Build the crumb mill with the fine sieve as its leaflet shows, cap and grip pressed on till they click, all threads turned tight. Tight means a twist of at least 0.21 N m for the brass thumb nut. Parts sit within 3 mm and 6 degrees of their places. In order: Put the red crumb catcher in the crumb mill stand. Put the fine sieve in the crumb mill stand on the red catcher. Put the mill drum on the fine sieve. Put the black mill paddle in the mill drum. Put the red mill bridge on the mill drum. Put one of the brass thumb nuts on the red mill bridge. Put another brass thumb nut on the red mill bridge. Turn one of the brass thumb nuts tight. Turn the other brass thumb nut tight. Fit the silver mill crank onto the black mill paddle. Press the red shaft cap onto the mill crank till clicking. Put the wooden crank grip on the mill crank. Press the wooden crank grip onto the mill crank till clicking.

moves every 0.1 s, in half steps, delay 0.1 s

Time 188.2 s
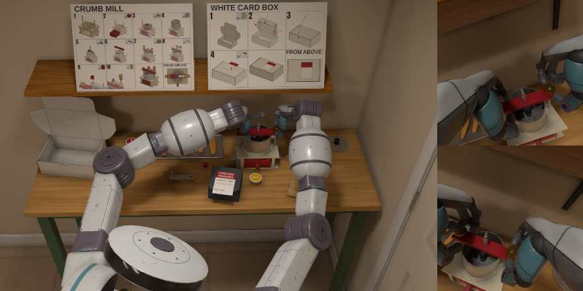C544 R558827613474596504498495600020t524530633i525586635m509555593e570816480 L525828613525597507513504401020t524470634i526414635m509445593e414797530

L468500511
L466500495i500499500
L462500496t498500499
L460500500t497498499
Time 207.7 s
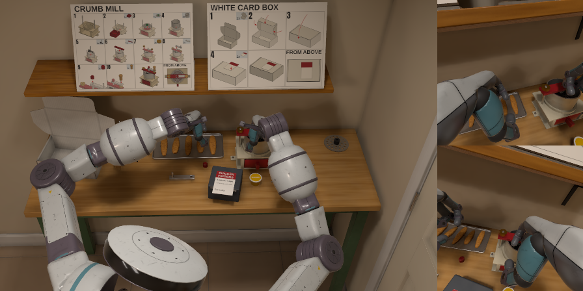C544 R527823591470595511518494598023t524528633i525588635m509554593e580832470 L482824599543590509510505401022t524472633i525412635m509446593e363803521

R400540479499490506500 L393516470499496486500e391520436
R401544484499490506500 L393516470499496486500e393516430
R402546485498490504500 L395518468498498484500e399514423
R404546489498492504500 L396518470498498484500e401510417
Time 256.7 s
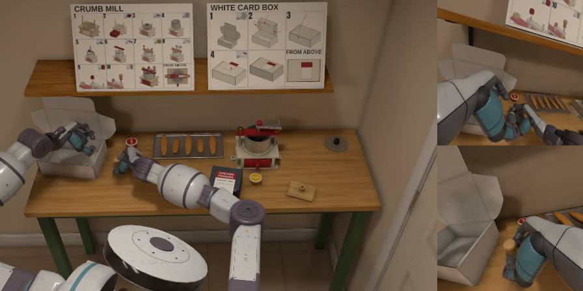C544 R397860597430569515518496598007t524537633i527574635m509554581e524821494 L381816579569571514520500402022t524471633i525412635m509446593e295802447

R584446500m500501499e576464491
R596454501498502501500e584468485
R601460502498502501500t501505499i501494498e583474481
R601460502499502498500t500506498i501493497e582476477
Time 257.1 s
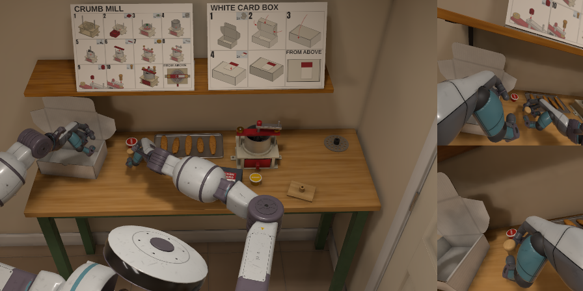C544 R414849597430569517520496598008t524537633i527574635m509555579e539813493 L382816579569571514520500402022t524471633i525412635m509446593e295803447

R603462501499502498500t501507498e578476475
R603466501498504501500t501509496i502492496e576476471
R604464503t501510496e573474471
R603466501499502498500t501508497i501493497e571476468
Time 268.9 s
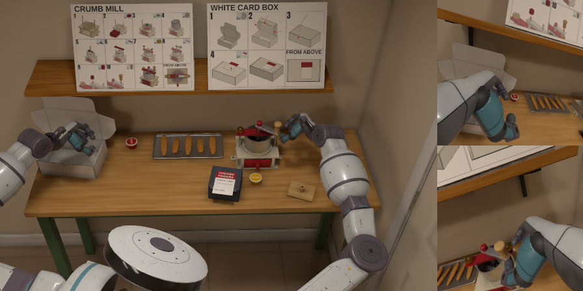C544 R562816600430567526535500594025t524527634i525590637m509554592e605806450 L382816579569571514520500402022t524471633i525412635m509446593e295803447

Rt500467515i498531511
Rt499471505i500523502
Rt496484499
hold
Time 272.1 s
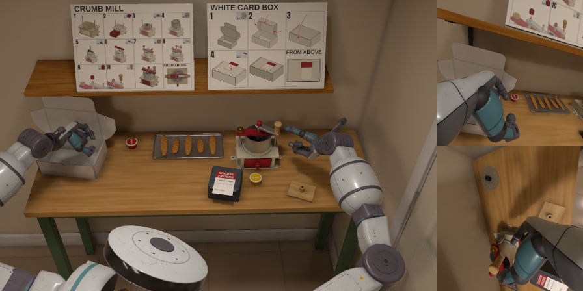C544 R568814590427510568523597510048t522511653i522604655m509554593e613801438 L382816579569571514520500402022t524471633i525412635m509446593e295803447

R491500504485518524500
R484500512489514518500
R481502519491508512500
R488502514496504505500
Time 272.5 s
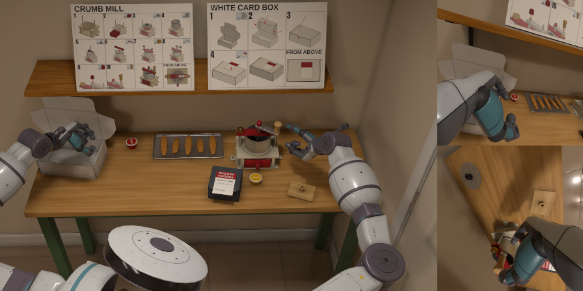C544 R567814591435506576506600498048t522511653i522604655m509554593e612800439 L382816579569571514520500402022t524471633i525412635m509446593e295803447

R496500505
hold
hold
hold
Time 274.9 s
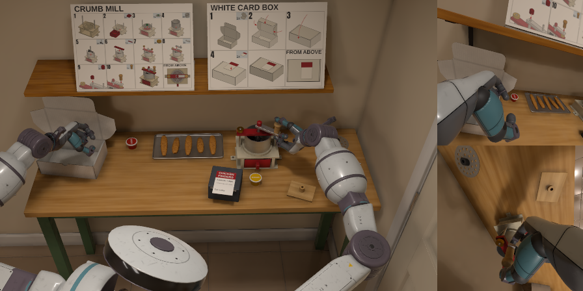C544 R557814601436506577503600495041t522516653i522599655m509554593e605800449 L382816579569571514520500402022t524471633i525412635m509446593e295803447

Rt500504500i500495500
Rt499504500i500495500
Rt499500500i500499500
Rt501507499i501493499m500500498
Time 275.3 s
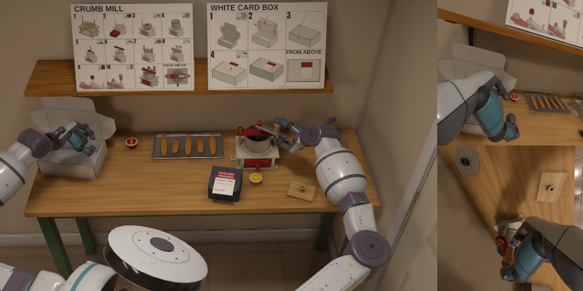C544 R557814601436506577503600495035t521519653i521595655m509554593e605800449 L382816579569571514520500402022t524471633i525412635m509446593e295803447

Rt502517497i502484497m500499496
Rt503527495i504474494
Rt502527495i504473494m500500496
Rt502528494i504471493m500500496
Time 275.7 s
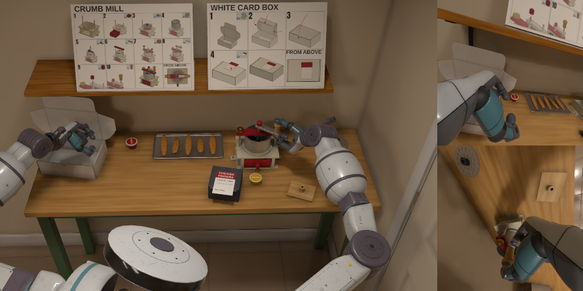C544 R557814601436506577503600495032t522521653i522593654m509553590e605800449 L382816579569571514521500402022t524471633i525412635m509446593e295803447

Rt502528494m500500496
Rm500500496
Rt502528494m500500496
Rm500500496
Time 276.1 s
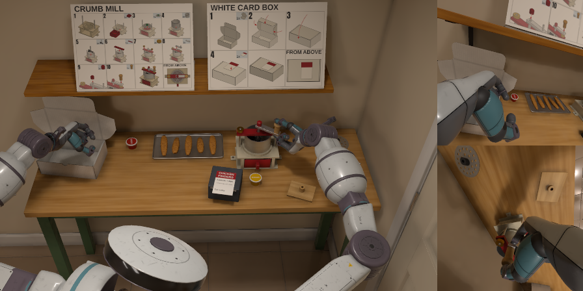C544 R557814601436506577503600495031t522522653i522592654m509554585e605800449 L382816579569571514521500402022t524471633i525412635m509446593e295803447

Rm500500496
Rm500501497
Rm500501498
Rm500502498
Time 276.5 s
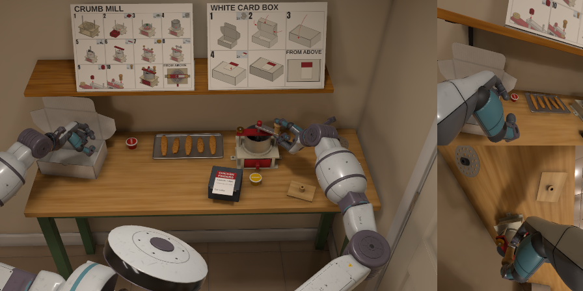C544 R557814601436506577503600495031t522522653i522592654m509554580e605800449 L382816579569571514520500402022t524471633i525412635m509446593e295803447

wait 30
Rt502524495i504476495
Rt500510499i501490499
Rt500499500i500501500
hold
Rt500499500
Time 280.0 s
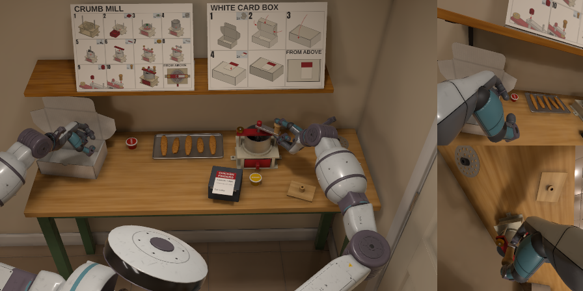C544 R557814601436506577503600495034t522520653i522594655m509556578e605800449 L382816579569571514520500402022t524471633i525412635m509446593e295803447

Ri500500499
Rt500498500i500501500
Rt500494500i500506500m500499503
Rt500493500i500508501m500498508
Rt500495500m500498509
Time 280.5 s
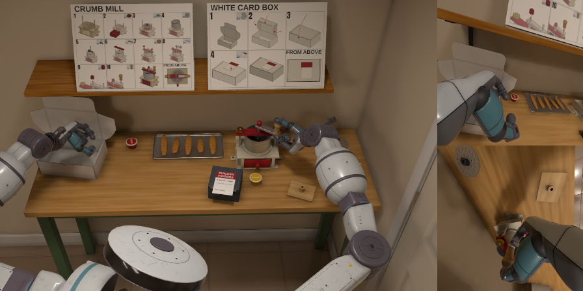C544 R557814601436506577503600495040t522516653i521598654m509555580e605800449 L382816579569571514520500402022t524471633i525412635m509446593e295803447

Rt500498500i500503500m500499509
Rm500500507
hold
Rt500501500
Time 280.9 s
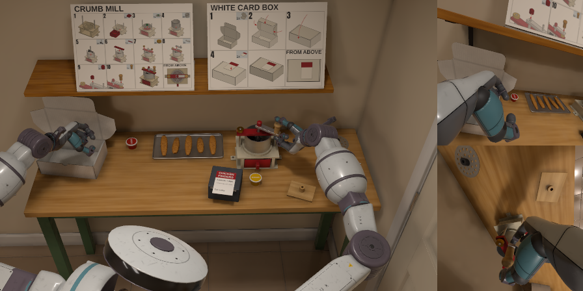C544 R557814601436506577503600495045t522513653i521602654m509554591e605800449 L382816579569571514520500402022t524471633i525412635m509446593e295803447

hold
hold
R502500489m500501501
R503498478
R503496473e517494475
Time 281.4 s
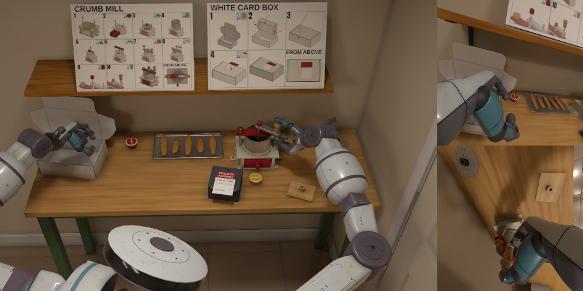C544 R558814600436506577503600495044t522514653i521603654m509554593e606800448 L382816580569571514520500402022t524471633i525412635m509446593e295803447

R499492476e515490474
R497482482
R494478489500500500500
R489472498
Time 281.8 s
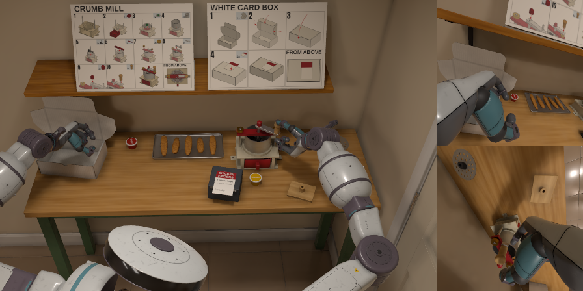C544 R557811595436505577503600496045t522514653i521603654m509555593e609798443 L382816579569571514520500402022t524471633i525412635m509446593e295802447

R488476501
R489478508
R493484515
R502490523
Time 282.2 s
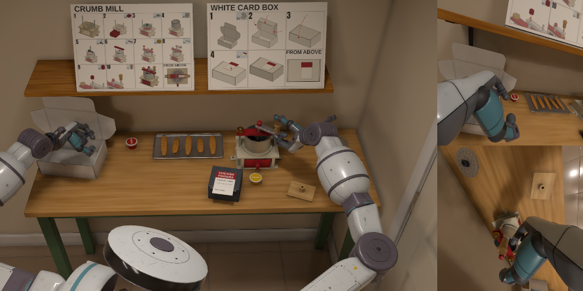C544 R555806596436505577503600496045t522514653i521603654m509555593e608796444 L382816579569571514521500402022t524471633i525412635m509446593e295802447

R511496524
R513500525
R513500525
R512500523
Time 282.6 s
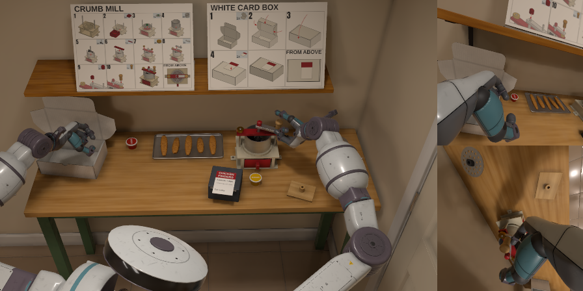C544 R557806601436506577503600496045t522514653i521603654m509555593e605796449 L382816579569571514521500402022t524471633i525412635m509446593e295802447

R508500521
R507500517
R505500514e492494509
R504500512e491494512
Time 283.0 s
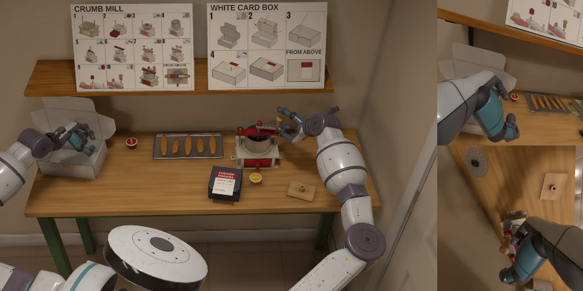C544 R559805605436506577503600496045t522514653i521603654m509555593e602796453 L382816579569571514521500402022t524471633i525412635m509446593e295802447

R503500510e494496505
R502502506
hold
hold
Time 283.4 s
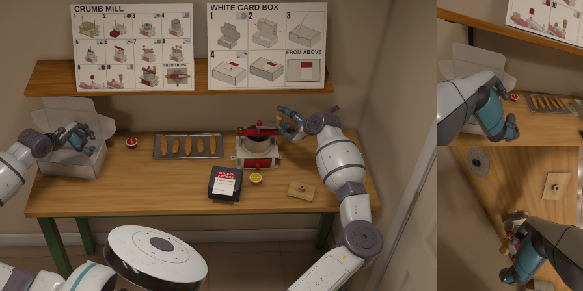C544 R560806607436506577503600496045t522514653i521603654m509555593e600795454 L382816579569571514521500402022t524471633i525412635m509446593e295802447

hold
hold
R500500480t500498500i500501500 Lt500502500i500498500
R503500460t500495500i500505500 Lt500505500i499495500
R518498450t500491500i500508500 Lt497508506i498492506
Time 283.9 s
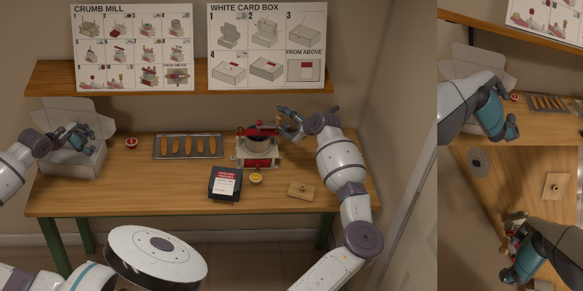C544 R560806606436506577503600496045t522514653i521603654m509555593e602795453 L381816580569571514521500402022t524472633i525412635m509446593e295802447

R536498451t500489500i500511500 Lt497510512i496490512
R564500465t500491500i500509500 Lt497511516i497489517
R587502483e516508478 Lt499509514i499495513
R596504496e506502491 Lt502506508
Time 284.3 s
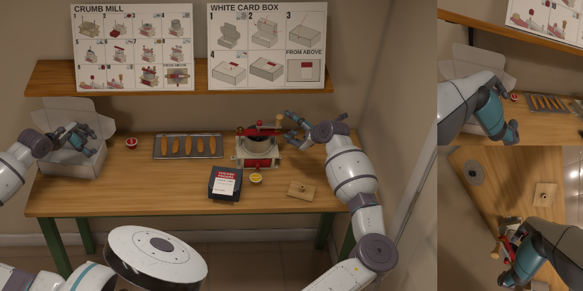C544 R568805596437505577503600496061t521503653i521614655m509555593e609797443 L382815579569571515520500402040t521483645i522400647m509446593e295802447

R594500503e499504498 Lt502502503i500497502
R574498503e496502505
R551504502e496504505 Lt500501500
R525498504e498498507
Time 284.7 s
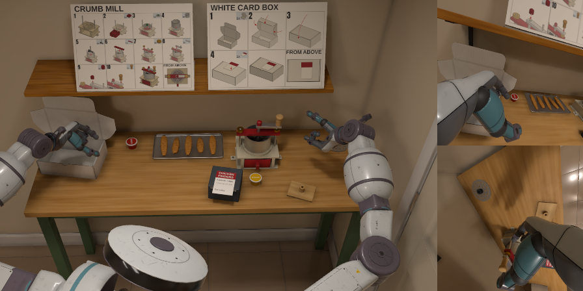C544 R587806595436506577503600495064t521500653i521616655m509555593e609798443 L382816579569571514521500402047t523488653i522395654m509446593e295802447

Re499498498 Lt499502500
hold
hold
hold
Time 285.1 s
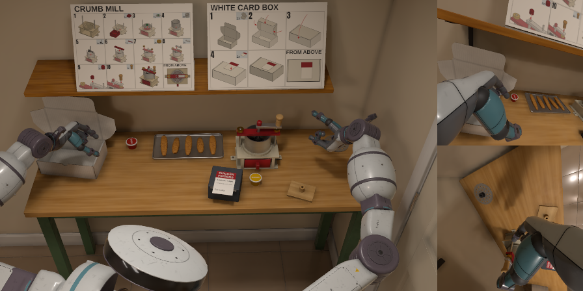C544 R590805596436505577503600496064t521500653i521616655m509555593e609797443 L382815579569571515520500402049t522489653i521394654m509446593e295802447

hold
hold
hold
hold
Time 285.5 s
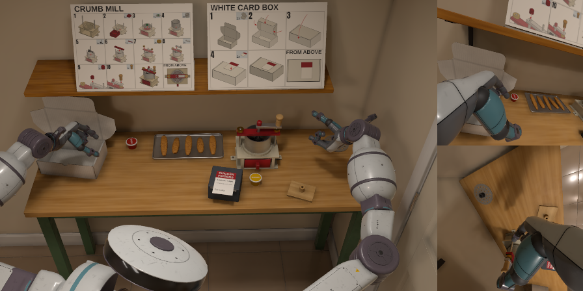C544 R590806596436506577503600496064t521500653i521616655m509555593e609797443 L382816579569571514520500402049t522490653i521394654m509446593e295802447

hold
hold
hold
hold
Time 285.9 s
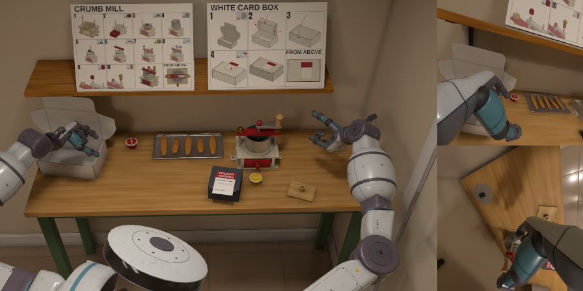C544 R590806595436506577503600496064t521500653i521616655m509555593e609797443 L382816579569571514520500402049t522490653i521394654m509446593e295802447

done
